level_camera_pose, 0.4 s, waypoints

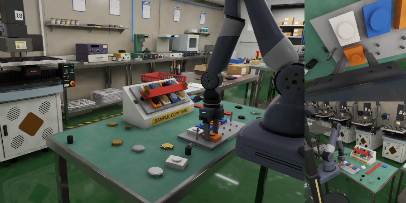R 247 375 874, 7 100 -6, 68 0 74, 57. Base. Camera 404, 1 27 96, 100 -3 0
R562594468507600494568500574057 B500500500

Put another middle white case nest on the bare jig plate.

R562579466507600494569500573066
